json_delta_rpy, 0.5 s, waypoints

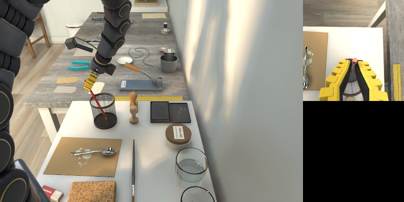R 320 285 162, -32 40 -86, 77 64 1, 2. Camera 43 -258 530, 57 56 -60, 70 -71 0

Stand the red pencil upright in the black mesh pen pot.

{"arm": {"position": {"x": 4.0, "y": -4.7, "z": 1.5}, "rotation": {"roll": 6.1, "pitch": 4.8, "yaw": 0.3}, "grip": 0.00}}
